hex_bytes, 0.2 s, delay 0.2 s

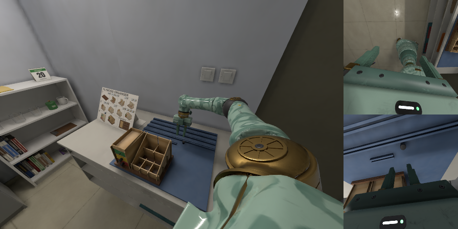R 58 509 553, -11 95 -28, 92 -1 -39, 32. L -410 200 -42, 0 100 0, 62 0 78, 110. Base. Head -51 33. Camera 614, 0 54 84, 100 0 0

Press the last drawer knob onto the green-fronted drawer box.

86E8268B17FD7CD7FAB47800800800800800800000800800800800800
